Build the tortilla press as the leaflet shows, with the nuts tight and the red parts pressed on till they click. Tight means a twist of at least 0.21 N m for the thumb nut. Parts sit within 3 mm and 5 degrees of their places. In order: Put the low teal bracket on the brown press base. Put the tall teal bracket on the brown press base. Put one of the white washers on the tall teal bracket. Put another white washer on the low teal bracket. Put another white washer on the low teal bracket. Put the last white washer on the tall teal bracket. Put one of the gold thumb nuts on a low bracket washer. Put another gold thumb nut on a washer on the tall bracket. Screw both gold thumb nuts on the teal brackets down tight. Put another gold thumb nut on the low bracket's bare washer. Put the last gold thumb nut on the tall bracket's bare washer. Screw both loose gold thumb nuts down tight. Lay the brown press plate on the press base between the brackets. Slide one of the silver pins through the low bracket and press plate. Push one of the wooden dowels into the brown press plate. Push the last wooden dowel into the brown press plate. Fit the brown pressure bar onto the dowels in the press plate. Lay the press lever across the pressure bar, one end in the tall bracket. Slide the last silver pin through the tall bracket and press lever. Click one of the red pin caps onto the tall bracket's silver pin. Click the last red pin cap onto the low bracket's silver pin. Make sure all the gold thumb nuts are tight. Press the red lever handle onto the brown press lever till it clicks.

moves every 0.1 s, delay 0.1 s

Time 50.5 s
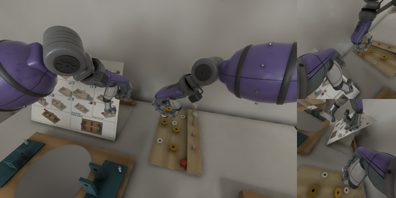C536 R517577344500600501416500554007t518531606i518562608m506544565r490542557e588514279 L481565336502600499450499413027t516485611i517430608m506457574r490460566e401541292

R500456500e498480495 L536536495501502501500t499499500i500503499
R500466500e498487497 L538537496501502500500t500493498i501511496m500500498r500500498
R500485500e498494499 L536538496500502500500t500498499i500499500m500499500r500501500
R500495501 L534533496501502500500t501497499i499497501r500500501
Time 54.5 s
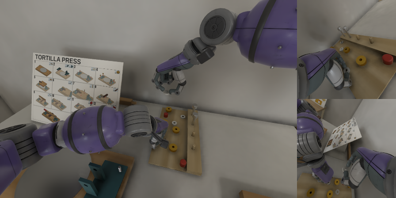C536 R517556344500600500416500554007t518531606i518562608m506544565r490542557e587505276 L513606333500600500446500416008t517470606i518438607m506457571r490460563e425565299

Lm500500497r500500497
R500500500t500501499i500495497 L500499500m500500497r500500497e499496502
L500496500
L500492500i500505498m500499498r500499498
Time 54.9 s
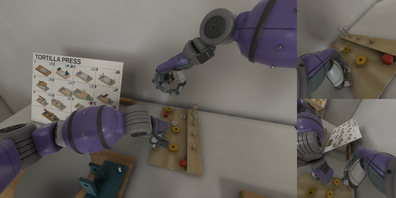C536 R517556344500600500416500554007t518531606i518562608m506544565r490542557e587505276 L513606333500600500446500416007t518469606i518438608m506457567r490460560e425564299

L500490500
L499487500500499500500
L497482500500497500500m500499499r500499499
L489474499500491500500
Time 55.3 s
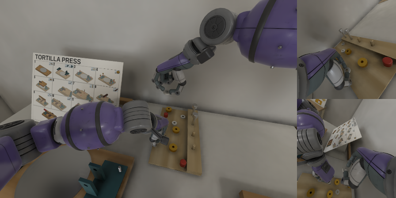C536 R517556344500600500416500554007t518531607i518561607m506544565r490542557e587505276 L513602333500600500446500416007t518469607i518439608m506456566r490459558e425563300

L477467499500485500500
R496504495 L464463497500480500500
R488511486 L454465496499478500500e476480495
R479518477 L447471496499477500500e470480490
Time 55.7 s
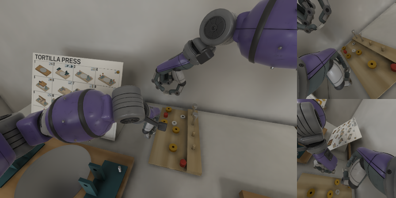C536 R517557343500600500416500554007t518531607i518561607m506544565r490542557e587505276 L503588332501600501465501406008t518469607i518439608m506455565r490458557e420558300

R471525468 L441475496500476501500e466480485
R466531462 L439480495500476501500
R466531461 L440485495499477501500
R466532460e476483505 L438491495499477500500
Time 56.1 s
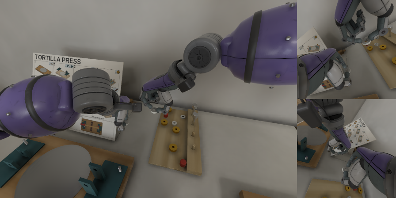C536 R503569328500600501416500554007t518531607i518561607m506544565r490542557e583500277 L475577330501600501503501400008t518469607i518439608m506455565r490458557e402548290

R469528464e475489507 L438496496500478500500
R470527465e484510512 L436499495500478501500
R472526468e490525515 L439502495499478501500
R476523473e488525514 L440506496499478501500
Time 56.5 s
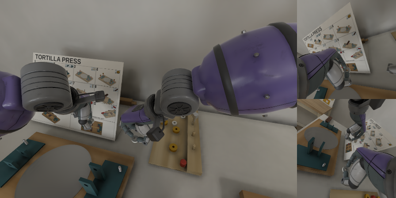C536 R491580313501600500416500554007t518531607i518561607m506544565r490542557e576500280 L452575328501600501532500405008t518469607i518439608m506455565r490458557e390540278

R479519477e488519511 L439510496500479500500
R485512483 L439513495500480500500
R493506492 L439516495500480501500
R499501499 L441518495500480501500
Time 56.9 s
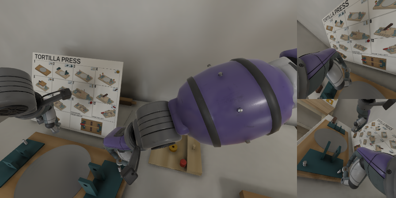C536 R482588303500600500416500554007t518531607i518561607m506544565r490542557e571508284 L425579326501600500561500420008t518469607i518439608m506455565r490458557e380526259

L444518496500481500500
L450516496500485500500
L459513496500488501500
L474508498500492501500t499498498
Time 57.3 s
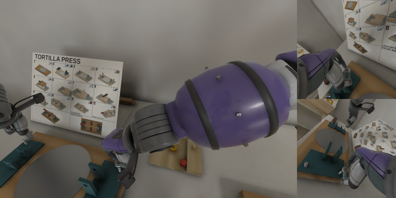C536 R482588302500600500416500554007t518531607i518561607m506544565r490542557e571508284 L400586323501600500580499440008t518469607i518439608m506455565r490458557e379516248

hold
L498501500
Le499502499
hold
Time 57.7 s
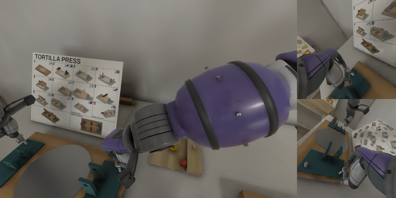C536 R482589302500600500416500554007t518531607i518561607m506544565r490542557e571508284 L393589323500600500584500446008t518469607i518438608m506455565r490458557e379515247

hold
hold
R500505498 L503505501
R500509496i500496499 L506510501500500499500
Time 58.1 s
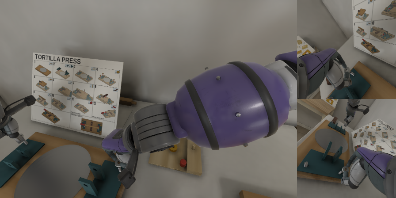C536 R482589302500600500416500554007t518531607i518561607m506544565r490542557e571508285 L393589323500600500584500446008t518469607i518438608m506455565r490458557e379516247

R500509497499500500500 L503510501
R500506500 L500506501
R500504501 L499503500
R499503502 L499503500
